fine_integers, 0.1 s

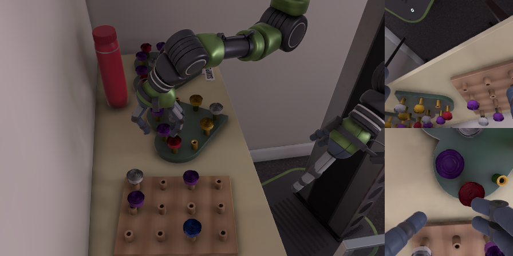R 515 -171 114, 0 -1 -100, -89 46 0, 49, tips 0 -34 145, 12 33 146, -12 33 146. L 298 118 165, 21 -36 -91, 86 50 0, 126, tips 0 75 145, 12 -74 147, -12 -74 147. Base. Camera 746 409 744, -34 -61 -71, -87 49 0
51535,-17128,11443,16322,-26789,60,4930,0,-3353,14486,1151,3295,14621,-1152,3278,14614,29796,11827,16529,13699,23813,-3022,12610,0,7517,14543,1152,-7409,14653,-1151,-7409,14653,0,0,0

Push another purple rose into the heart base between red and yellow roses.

56049,-12686,11477,15048,-27597,-13,4950,0,-3335,14480,1151,3305,14614,-1151,3234,14605,29787,11825,16528,13697,23800,-3036,12610,0,7519,14542,1152,-7410,14652,-1152,-7410,14652,-14,2,1
